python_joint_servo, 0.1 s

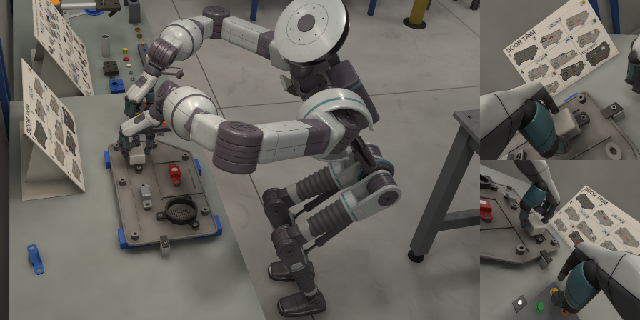R joints 114 57 -73 120 70 -66 30, 702 -138 63, 0 0 -100, 82 58 0, 14, tips 21 34 153, 23 81 154, 8 55 93. L joints -29 142 65 120 65 -73 96, 719 72 79, -1 0 -100, -99 -15 1, 31, tips 22 -22 153, 22 -91 155, 8 -56 78. Torso joints 280. Base. Camera 717 1616 1348, -17 -75 -64, -98 14 10
right.servo_j([1.994, 0.988, -1.279, 2.101, 1.222, -1.157, 0.516])
right.gripper.move(0.014)
right.move_thumb(0.021, 0.034, 0.153)
right.move_index(0.023, 0.081, 0.154)
right.move_middle(0.008, 0.055, 0.093)
left.servo_j([-0.498, 2.482, 1.135, 2.095, 1.136, -1.276, 1.673])
left.gripper.move(0.031)
left.move_thumb(0.022, -0.022, 0.153)
left.move_index(0.022, -0.091, 0.155)
left.move_middle(0.008, -0.056, 0.078)
torso.move(0.280)
base.move(0.000, 0.000, 0.000)

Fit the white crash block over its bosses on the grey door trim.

right.move_index(0.023, 0.082, 0.155)
left.servo_j([-0.494, 2.481, 1.137, 2.094, 1.142, -1.278, 1.669])
left.gripper.move(0.032)
left.move_thumb(0.022, -0.021, 0.153)
base.move(0.000, 0.000, -0.001)
